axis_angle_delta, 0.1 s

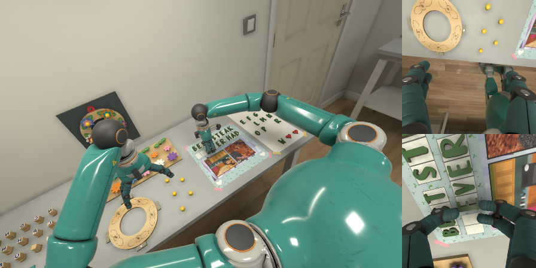R 565 23 15, 0 -1 -100, -98 22 0, 28, tips 0 -24 129, 12 22 131, -12 19 130. L 385 338 235, 0 -1 -100, 0 -100 1, 126, tips 0 75 145, 12 -74 147, -12 -74 147. Base. Camera 10 298 717, 66 -30 -69, -55 -82 -17

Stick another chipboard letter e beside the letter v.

right position: 0.1 0.0 -0.4; rotation: 0.76 0.48 0.44 0.1; gripper: 1.3; thumb: 0.0 0.2 -0.1; index: 0.0 -0.5 -0.3; middle: 0.0 0.0 0.0
left position: 0.0 0.0 0.0
base: 0.0 0.0 0.0
